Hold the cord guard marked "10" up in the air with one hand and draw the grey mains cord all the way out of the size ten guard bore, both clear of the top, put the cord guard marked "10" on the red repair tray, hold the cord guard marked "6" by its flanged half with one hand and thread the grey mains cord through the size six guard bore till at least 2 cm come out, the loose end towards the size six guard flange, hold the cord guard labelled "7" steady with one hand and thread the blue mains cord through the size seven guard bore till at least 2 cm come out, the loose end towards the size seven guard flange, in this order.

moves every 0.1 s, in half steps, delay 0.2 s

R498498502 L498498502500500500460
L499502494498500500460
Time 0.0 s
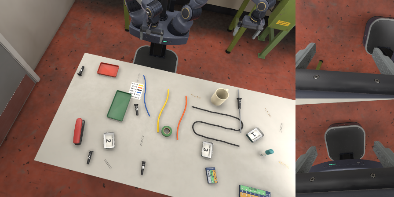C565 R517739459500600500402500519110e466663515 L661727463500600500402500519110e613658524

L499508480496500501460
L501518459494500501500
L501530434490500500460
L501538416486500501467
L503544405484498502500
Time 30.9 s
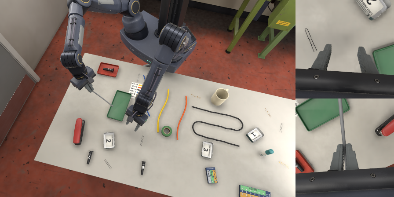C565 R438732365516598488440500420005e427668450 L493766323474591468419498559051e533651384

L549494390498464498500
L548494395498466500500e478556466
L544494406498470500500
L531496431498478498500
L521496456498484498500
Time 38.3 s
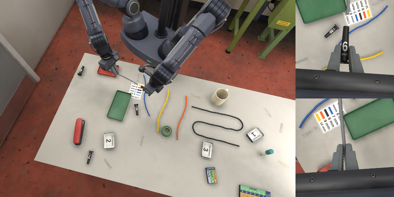C565 R468742397529593479442500419005e423654475 L512728364478596517561500579014e573633404

R523494482
R521494485
R522492487502500502500
R522490487503500505500
R525484482504500509500
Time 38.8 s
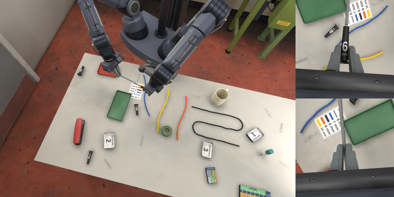C565 R473740393529594479442500419005e425654469 L512728364478596517561500579014e573633404

R530480481507500511500
R539478475509502510500
R547482471506502509500
R552484468501504504500
R552488468
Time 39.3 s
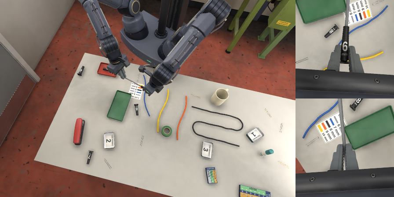C565 R480737388522596485442500419005e432653461 L512728364478596517561500579014e573633404

R554488465497506495500 L501498504
R554490467494508493500e520512469
R549490472492508494500
R536492479494506493500
R520494489
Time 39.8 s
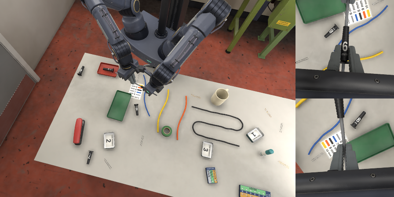C565 R494734378522596483438500422005e441654451 L512728364478596517561500579014e573633404

hold
R500498502498500500500
hold
hold
hold
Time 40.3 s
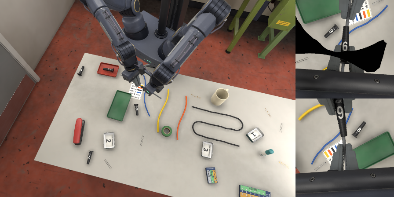C565 R499733375524595480435500424005e443654449 L513728364478596517561500579014e573633404

hold
R498498502500500500520
hold
hold
hold
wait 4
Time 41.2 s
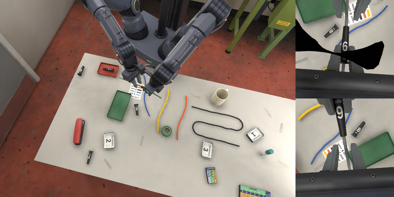C565 R499732375524595480435500424025e443654449 L512728364478596517561500579014e573633404

R497492507
R490478510
R475460516500502500525 L494502508500496500500
R452448523500508500500 L479508515500488502500
R424460526498518500500 L460518530500476508500
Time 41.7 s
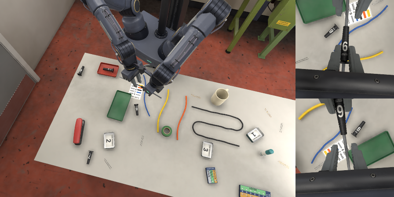C565 R498731375524595480436500424025e442653450 L513728364478596517561500579014e573633404

R398492521498532498500 L437528545501464512500
R385518516498540498500 L420536555501454514500
R380526515496540501500 L411542557502448516500
R380528515496542501500 L407544560500444518500
R380528515498542500500e476500540 L406544563500444518500
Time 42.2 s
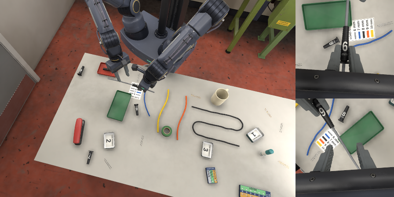C565 R473726381518594473418499442050e434647468 L497735374466594509534504594014e568633403

R385526516498540500500e477504532 L411542561500446516500
R391524515496538501500 L415540559502448516500
R393522514496538501500 L417540558502448516500
R389524515496538501500 L414542557500446516500
R382526515496540501500 L416548554499446515500
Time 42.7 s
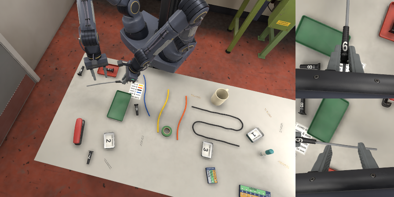C565 R442734384506594465403498476050e429647477 L473747389453587489484504599014e541632412

R379526518498542500500 L425558542500456510500
R383526517498542500500 L444568525503470503500
R386526514496542501500 L465574508505484497500
R386526514497542503500 L481574498506494492500
R382526515497542503500 L490570494508498490500
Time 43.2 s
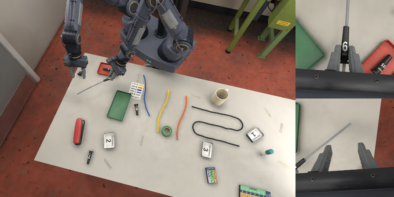C565 R410741389493593463401498514050e425651479 L454763400454584472448500585014e508644434

R383526517496540501500 L493560495508500490500
R385524516496540501500e471538488 L495544497506502490500
R385524518498542500500 L498528498506502492500
R383526519498542500500 L500512498503500495500
R383524519497542503500
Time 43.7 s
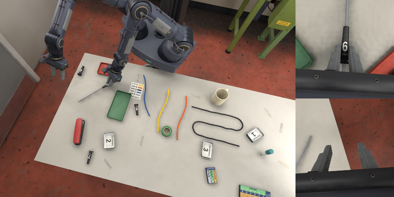C565 R381748392480592465412499547050e420657477 L451779399462589476446500584014e499654429

R395522516497538503500
R409518513496532501500
R432514509498524500500
R461508507498516502500 L502498500500500500516
R484502504
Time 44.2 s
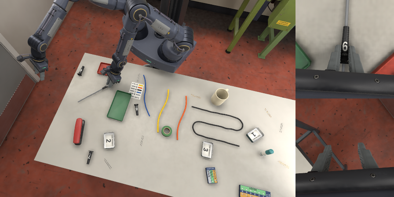C565 R351755397469591472434500575050e413669470 L451781399464590477446500584014e498655428

hold
R502496502500500500500
R504496499 L502500502
hold
hold
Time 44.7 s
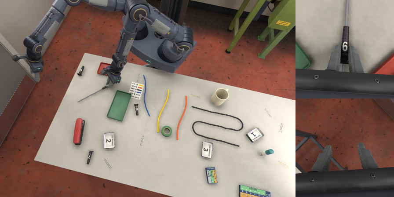C565 R346756398466591474439500580050e412673469 L451780399464590477446500584014e498655428

hold
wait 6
R504496501 L504498499
R506496499 L505498497
hold
hold
